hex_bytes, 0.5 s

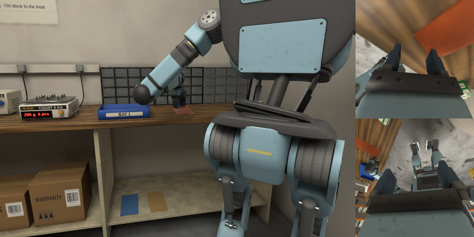R 559 -333 1268, 0 100 0, 83 0 -56, 94. L 9 239 1371, 1 100 3, 61 -3 79, 58. Camera 1162, 0 23 97, 100 0 0

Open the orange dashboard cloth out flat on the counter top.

8008018008008008000008ED7E3A538067F7801C7B
